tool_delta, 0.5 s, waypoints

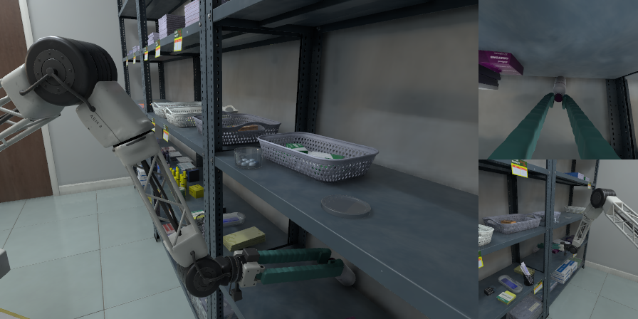R 275 532 757, 89 20 40, -39 -7 92, 28. Camera 644, 0 27 96, 100 -1 0

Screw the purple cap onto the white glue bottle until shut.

R510501512518501531473
